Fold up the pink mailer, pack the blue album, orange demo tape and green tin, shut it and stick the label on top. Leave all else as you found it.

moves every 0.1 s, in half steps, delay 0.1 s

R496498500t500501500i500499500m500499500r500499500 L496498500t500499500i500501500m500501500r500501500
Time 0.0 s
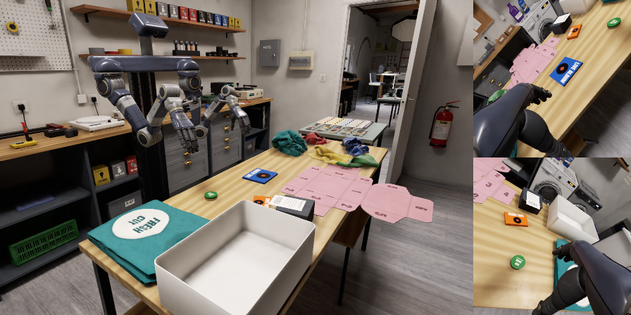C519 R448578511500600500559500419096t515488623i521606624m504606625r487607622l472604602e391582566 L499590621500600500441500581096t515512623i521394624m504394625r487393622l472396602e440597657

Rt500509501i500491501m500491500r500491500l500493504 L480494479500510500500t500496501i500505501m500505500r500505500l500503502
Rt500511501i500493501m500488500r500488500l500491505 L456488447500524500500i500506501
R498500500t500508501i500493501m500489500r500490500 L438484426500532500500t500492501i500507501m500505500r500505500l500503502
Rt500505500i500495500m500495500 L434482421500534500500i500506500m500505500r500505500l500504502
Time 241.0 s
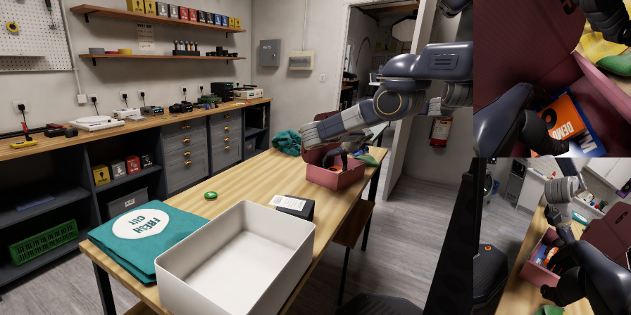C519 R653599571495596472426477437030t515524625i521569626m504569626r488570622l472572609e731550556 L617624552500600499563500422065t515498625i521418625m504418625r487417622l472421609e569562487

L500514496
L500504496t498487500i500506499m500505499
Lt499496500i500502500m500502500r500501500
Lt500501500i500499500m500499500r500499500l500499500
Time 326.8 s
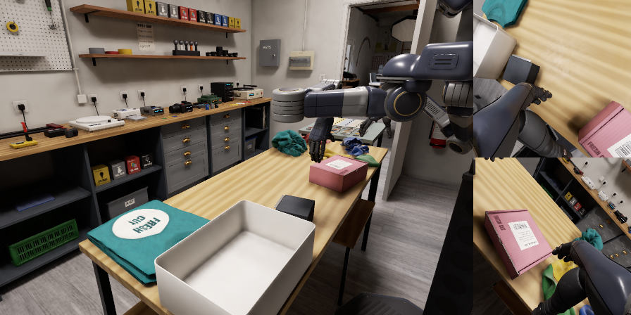C519 R662581557500600500406500533096t515488623i522605624m504606625r487606622l472603603e740579525 L584581504545585527573448544096t515512623i521395625m504394625r488393622l472396603e535528442

hold
hold
hold
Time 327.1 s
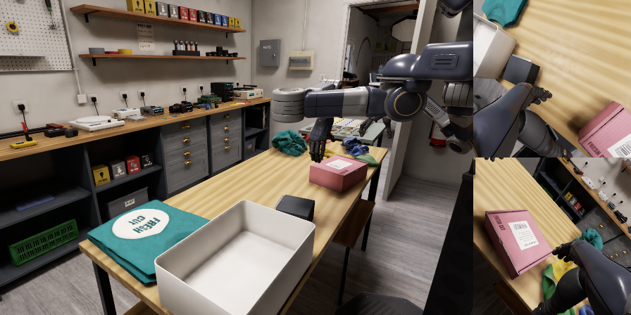C519 R662581557500600500406500533096t515488623i522605624m504606625r487606622l472603603e740579525 L584581504545585527573448544096t515512623i521395625m504394625r488393622l472396603e535528442

hold
hold
hold
hold
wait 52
done
